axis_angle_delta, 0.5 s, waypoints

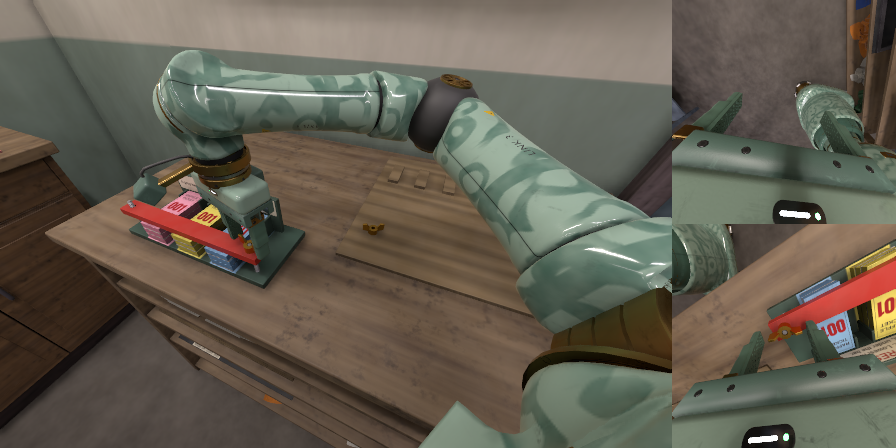R 515 -111 95, 0 -1 -100, 97 25 0, 60. L 320 404 58, 0 0 -100, 0 -100 0, 110. Base. Head -37 41. Camera 199 -50 386, 60 -45 -66, -60 -80 0

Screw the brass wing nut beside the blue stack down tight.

right position: 0.0 0.0 0.0; rotation: -0.01 -0.04 1.00 3.1; gripper: 0.7
left position: 0.0 0.0 0.0
base: 0.0 0.0 0.0
